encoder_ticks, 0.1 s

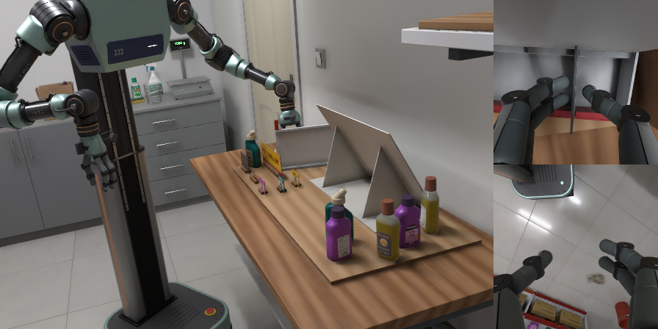R joints -36 38 139 29 -96 27, 233 -299 215, 0 0 -100, 100 0 0, 57, tips 0 -37 145, 12 36 146, -12 36 146. L joints -17 49 80 62 -58 29, 359 514 89, 18 -12 -98, -74 -67 -5, 16, tips 0 17 146, 12 -16 146, -12 -16 146. Torso joints 917. Base. Camera 1371 -968 667, -61 71 -34, 78 62 -10
1636,2476,3632,2382,961,2360,57,0,-37,145,12,36,146,-12,36,146,1856,2608,2962,2754,1390,2381,16,0,17,146,12,-16,146,-12,-16,146,917,0,0,2048

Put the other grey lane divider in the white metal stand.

1636,2476,3632,2382,962,2360,57,0,-38,145,12,37,146,-12,37,146,1819,2661,3019,2779,1393,2424,16,0,17,146,12,-16,146,-12,-16,146,918,0,0,2048
